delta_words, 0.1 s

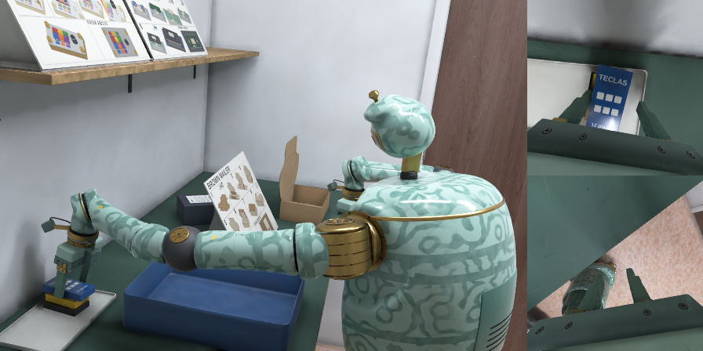R 309 592 1482, -1 100 0, 59 0 81, 40. L -411 631 1116, -21 98 3, 33 4 94, 79. Base. Camera 1499, 2 27 96, 100 -8 0

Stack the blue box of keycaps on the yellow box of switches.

R right 0 L left 1 up 8 near 6 tipaway 2 tipright 2 open 3 B500500500
